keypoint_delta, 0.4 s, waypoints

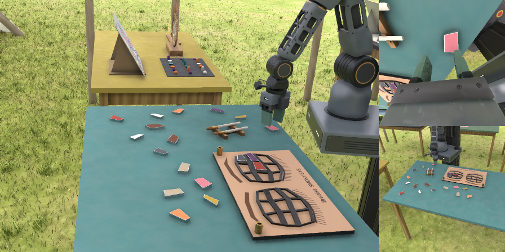R 319 591 1448, 0 100 0, 78 1 63, 50. Base. Camera 1441, 2 40 92, 100 -5 0

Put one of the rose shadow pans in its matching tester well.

R506517525503500499501499503
